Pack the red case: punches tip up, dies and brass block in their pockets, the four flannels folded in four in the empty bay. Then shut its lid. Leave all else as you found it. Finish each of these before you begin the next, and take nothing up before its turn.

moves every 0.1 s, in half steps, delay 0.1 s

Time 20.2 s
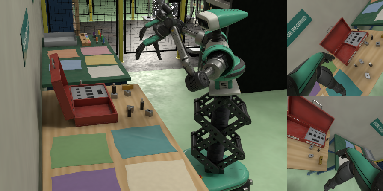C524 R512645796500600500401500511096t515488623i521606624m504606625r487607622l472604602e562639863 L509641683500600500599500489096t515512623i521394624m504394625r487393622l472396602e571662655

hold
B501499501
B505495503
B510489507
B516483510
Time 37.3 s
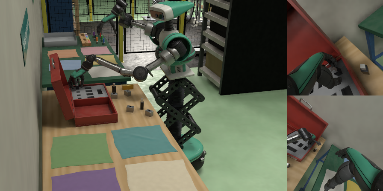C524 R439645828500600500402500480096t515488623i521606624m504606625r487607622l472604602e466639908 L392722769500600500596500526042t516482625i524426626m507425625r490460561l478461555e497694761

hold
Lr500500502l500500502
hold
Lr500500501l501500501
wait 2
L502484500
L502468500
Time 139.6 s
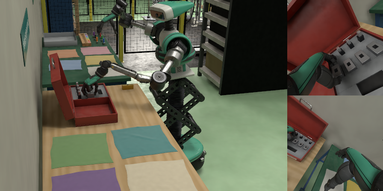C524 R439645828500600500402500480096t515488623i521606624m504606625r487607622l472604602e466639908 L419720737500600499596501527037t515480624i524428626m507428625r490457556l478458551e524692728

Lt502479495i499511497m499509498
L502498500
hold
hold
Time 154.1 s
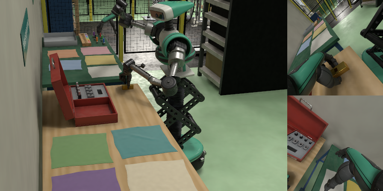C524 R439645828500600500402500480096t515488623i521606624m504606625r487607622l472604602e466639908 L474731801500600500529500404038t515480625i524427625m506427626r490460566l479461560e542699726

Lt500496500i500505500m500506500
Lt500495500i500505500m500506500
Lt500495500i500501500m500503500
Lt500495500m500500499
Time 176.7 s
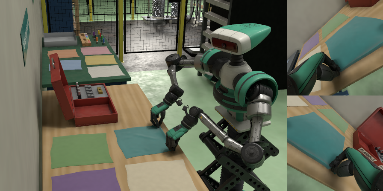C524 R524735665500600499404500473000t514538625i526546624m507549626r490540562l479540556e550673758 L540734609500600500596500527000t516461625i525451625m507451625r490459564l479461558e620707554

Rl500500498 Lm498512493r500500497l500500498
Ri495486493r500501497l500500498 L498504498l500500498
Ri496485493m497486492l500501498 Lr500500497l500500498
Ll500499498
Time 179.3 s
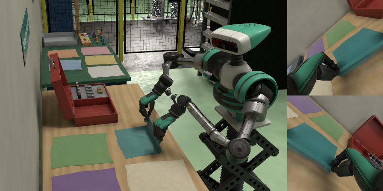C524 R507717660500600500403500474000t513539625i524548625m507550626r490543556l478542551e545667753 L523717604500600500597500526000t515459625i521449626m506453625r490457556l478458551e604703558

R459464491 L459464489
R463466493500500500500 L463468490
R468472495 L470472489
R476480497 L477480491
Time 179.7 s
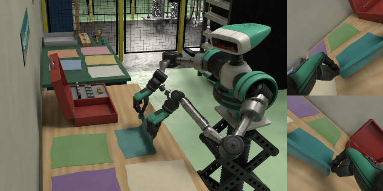C524 R499710658500600500403500474000t513539625i524548625m507550626r490543556l478542551e542664749 L515710602500600500596500526000t515459625i521449626m506453625r490457556l478458551e597700560

R482484496 L483486492
R490490500 L491492496
hold
hold
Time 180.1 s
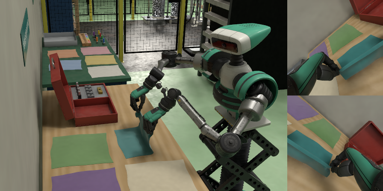C524 R495707657500600500404500474000t513539625i524548625m507550626r490543556l478542551e541663748 L511707601500600500597500526000t515459625i521449626m506453625r490457556l478458551e594698561

R500498502
hold
R494500499 L497500497
R484502496 L487502495498500500500
R473506492 L473506494
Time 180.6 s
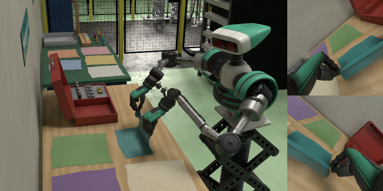C524 R495707657500600500403500474000t513539625i524548625m507550626r490543556l478542551e541663747 L510707601500600500597500526000t515459625i521449626m506453625r490457556l478458551e594698561

R464514488 L461514491
R458522486 L457524490
R458530488 L459530489
R461534489 L463534490e492498506
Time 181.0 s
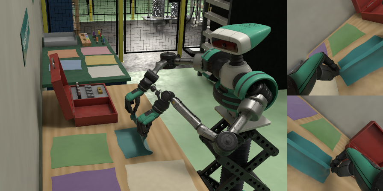C524 R487711654501600501403501474000t513539625i524547625m507550626r490543556l478542551e539664744 L503711600501600500597499526000t515459625i521449626m506453625r490457556l478458551e592698563

R463538492 L465536490500498502500
R465538492 L465538490
R465538492 L465538490
R463536492 L465538490
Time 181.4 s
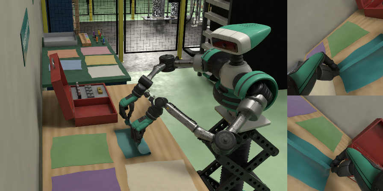C524 R480718652501600501403501474000t513539625i524547625m507550626r490543556l478542551e538667739 L496718597501600500596500527000t515459625i521449626m506453625r490457556l478458551e590698564

R465538490 L465538490
R465538490 L465538490
R465538492 L465538490
R467536492 L469534491
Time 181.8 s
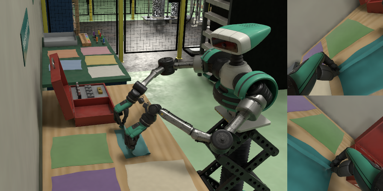C524 R474725650500600500403500474000t513539625i524547625m507549626r490543556l478542551e536670734 L490725596501600500596499527000t515459625i521449626m506453625r490457556l478458551e588699567

R473532494 L473530492
R479522495 L477522493
R484516496 L483516494
R490510498 L490510498
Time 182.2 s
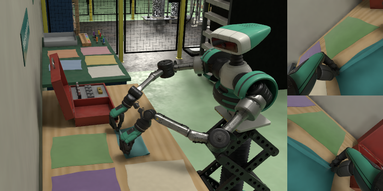C524 R467732649500600500403500474000t513539625i524547625m507549626r490543556l478542551e536673729 L483732594500600500596500527000t515459625i521449626m506453625r490457556l478458551e586699570

hold
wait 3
Ri495487494
Rt504522491i497494497m498493495r500499502l500499501 Lt502479491i500511496m500505496r500501502l500501501
Rt502503497i500508500m499506498r500499504l501498505 Lt501498497i502496499m500491499r500502506l500501503
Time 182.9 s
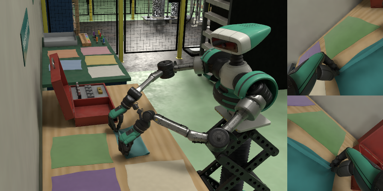C524 R467733649500600500403500474000t513539625i524547625m507549626r490543556l478542551e536673728 L483733594500600499596500527000t515459625i521449626m506453625r490457556l478458551e585699571

Rt502490499i500517501m499516500r500497507l500499506 Lt500512499i502486500m500482501r501503507l501503506
Rt502486500i501518500m500518501r500498508l501498507 Lt498514499i500484500m499482501r500502507l501502507
R500500500500498500500t501485501i500515500 L500500500t499515500i500486499m500486501l501501505
Rt500494500i500505500m500504500 Lt499506500i500495499m500496500r500500502
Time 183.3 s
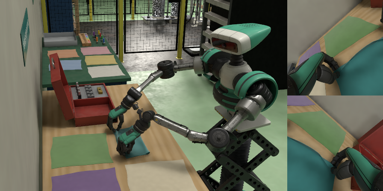C524 R466733649500600500403500474007t515537623i524558625m506559625r490541561l478540556e536673728 L483733594500600499596500527008t516464624i523442626m506441625r490460562l478461555e585699571

Rt500499500l500500501 Lr500500502l500500501
R500498500r500500501 Li500501500
hold
hold
hold
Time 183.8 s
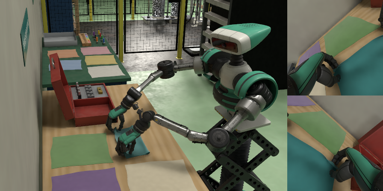C524 R466733649500600500404500473025t515527624i524567625m506567625r490540566l479539560e536673728 L483733594500600499596500527025t515473624i523433625m506433625r490460566l478461559e585699571

R500488498t500497500i500503500m500503500 L500488500t500504500i500496500m500496500
R500476498t500494500i500506500m500506500 L500476500t500506500i500494500m500494500
R500462500i500505500 L498460498
R500454502500502500500 L501452496
R505448505 L508448494
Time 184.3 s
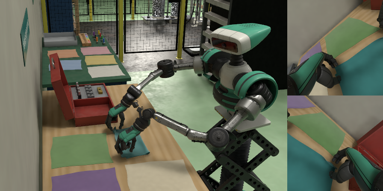C524 R466729649500600500404500473034t515522624i524572625m506572625r490540566l479539560e535672729 L482729594500600499596500527035t514478624i523428625m506428625r490460566l478461559e585697571

R512448511 L514450493
R515448514 L518450492e502484480
R517452514 L518450492
R514458511 L519456490
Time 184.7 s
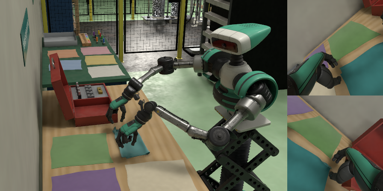C524 R468719650500600500403500474036t515521624i524572625m506573625r490540566l479539560e535668732 L485719592500600499596500527037t514479624i524427625m506427625r490460566l478461559e584695568

R512466511 L516466491500502498500
R509474506 L512474494
R507480506 L507482495
R503488503 L504488499
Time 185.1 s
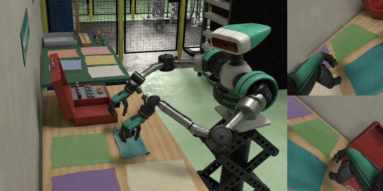C524 R471712653500600500403500474036t515521624i524572625m506573625r490540566l479539560e536665735 L488712591500600500597500526037t514479624i524427625m506427625r490460566l478461559e585693565

hold
hold
L500500500
hold
R505498505 L500500502500504500500t501504500i500496500m500496500
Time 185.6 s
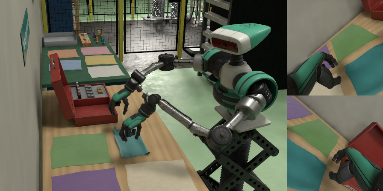C524 R471710653500600500403500474036t515521624i524572625m506573625r490540566l479539560e536664735 L488710590501600500597500526037t514479624i523427625m506427625r490460566l478461559e585692565

R511494513500498502500 L500502508500510500500
R521490523499498504500 L498502516500520500500
R529484533497496503500 L499504524502532502500
R536482541497496505500 L497504530502538502500
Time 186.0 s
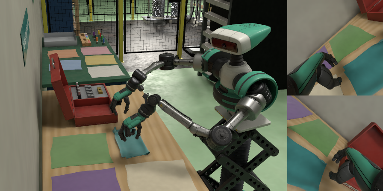C524 R473709655499600500404499473036t515521624i524572625m506573625r490540566l479539560e537664739 L488711592501600500598499519044t515482624i524424625m506424625r490460566l478461559e585692565

R537480545499496506500 L499506531500540500500
R537482543499496506500 L499506531500538500500
R535482543499496504500 L497506530500538500500
R535484543499496504500 L498506528502538500500
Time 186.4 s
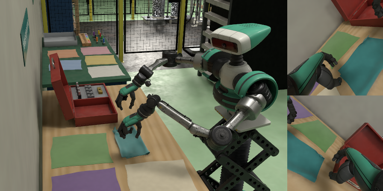C524 R480706664494600498405494470036t515521624i524572625m506573625r490540566l479539560e543663750 L488712598500600500600500492045t515483624i524423625m506423625r490460566l478461559e585692565

R535482543497496503500 L498504528502540500500
R536482541497494503500 L498504528502540502500
R538480541499494504500 L497504530500540502500
R537482543499496506500 L497506530500538500500
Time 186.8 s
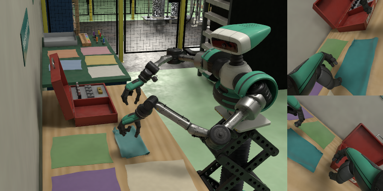C524 R487702672491600496406490468036t515521624i524572625m506573625r490540566l479539560e550662761 L487713604500600500594500465045t515483624i524423625m506423625r490460566l478461559e584692567

R535482543499496506500 L497506530500538500500
R535482543499496504500 L499506531500538500500
R535482543499496504500 L497506530500538500500
R537482543497496505500 L498506528500538500500
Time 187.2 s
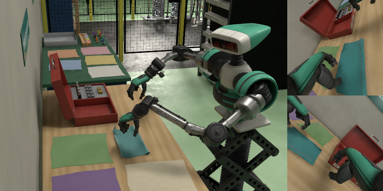C524 R494699681487599495407486465036t515521624i524572625m506573625r490540566l479539560e560660770 L486714610500600500581500441045t515483624i524423625m506423625r490460566l478461559e580691570

R537482543497496505500 L497506530502540500500
R535482543499496504500 L499506531502540500500
R536482541499496504500 L498506528500538500500
R535482543499496504500 L498506526500538502500
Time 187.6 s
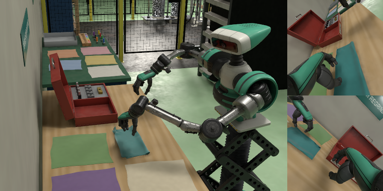C524 R501695690483598493409482463036t515521624i524572625m506573625r490540566l479539560e573657778 L486716616500600500561500421045t515483624i524423625m506423625r490460566l478461559e576688575

R537482543497494505500 L499506524500538502500
R535482543 L499514522500536500500
R536482541499496506500 L499524524500532500500
R530484540499496504500e573496513 L498542520500522500500
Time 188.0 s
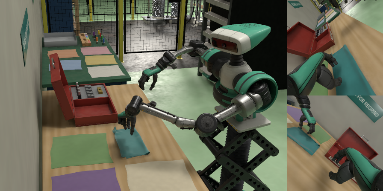C524 R508691699480598491411478460036t515521624i524572625m506573625r490540566l479539560e588654784 L485718621500600500538500408045t515483624i524423625m506423625r490460566l478461559e571685581

R520488529500496502500e554502508 L497558512500510500500
L499554504
R502498502
L500506500
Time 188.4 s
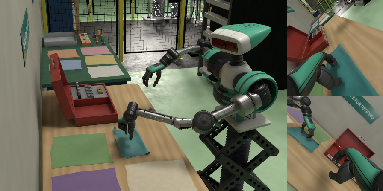C524 R512689704478597490412476459036t515521624i524572625m506573625r490540566l479539560e599654786 L485727624501600500528500404045t515483624i524423625m506423625r490460566l478461559e570686586

hold
hold
L500506500
L500514500500502500500
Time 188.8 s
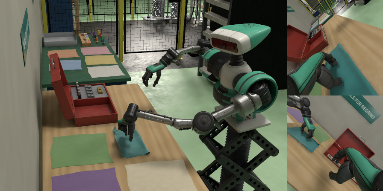C524 R512689705478597490412476458036t515521624i524572625m506573625r490540566l479539560e599654786 L485729624500600500529500404045t515483624i524423625m506423625r490460566l478461559e570686586

L500518500
L500516500
L500512500
L500510500
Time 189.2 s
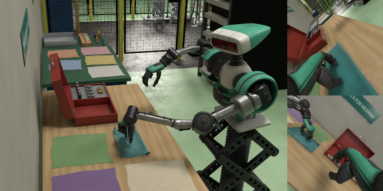C524 R512689705478597490412476458036t515521624i524572625m506573625r490540566l479539560e599654786 L485732624500600500528500404045t515483624i524423625m506423625r490460566l478461559e570687587

hold
hold
hold
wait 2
L500498498
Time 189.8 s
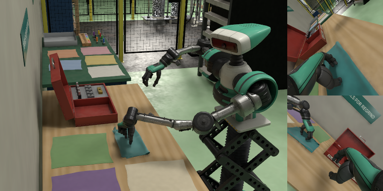C524 R512689705478597490412476458036t515521624i524572625m506573625r490540566l479539560e599654786 L485733624500600500528500404045t515483624i524423625m506423625r490460566l478461559e570687587

hold
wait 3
L502502500
L502504500
L500506500
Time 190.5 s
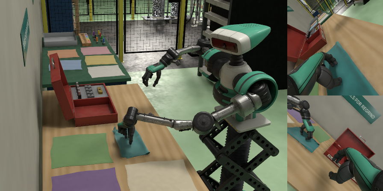C524 R512689705478597490412476458036t515521624i524572625m506573625r490540566l479539560e599654786 L485733624500600500528500404045t515483624i524423625m506423625r490460566l478461559e570687587

L500504500
R500500500 L500504500
L500504498
L500504500
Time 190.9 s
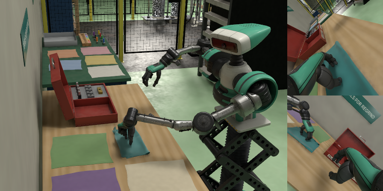C524 R512689705478597490412476458036t515521624i524572625m506573625r490540566l479539560e599654786 L485734624500600500528500404045t515483624i524423625m506423625r490460566l478461559e570687587

L500504500
hold
Lt500500501
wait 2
Lt500495500i500504500m500504500
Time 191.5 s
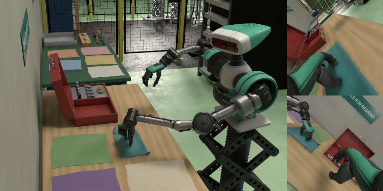C524 R512689705478597490412476458036t515521624i524572625m506573625r490540566l479539560e599654786 L485735624500600500528500404045t515483625i524424625m506424625r490460566l478461559e570687588

hold
Lt500495500m500504501
L500504500t500495500i500504501m500504501
Lt500495500m500505500
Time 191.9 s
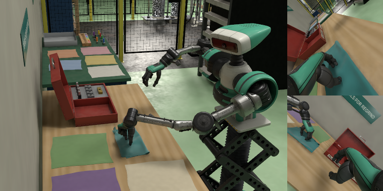C524 R512689704478597490412476458036t515521624i524572625m506573625r490540566l479539560e599654786 L485735624500600500528500404038t515480625i524427625m506427625r490460566l478461559e570687588

Lt500495499i500504500m500506499
L500506498500500500500t500494500i500506500m500506500
Li500506500m500505500
Lt500496500i500506500m500505500
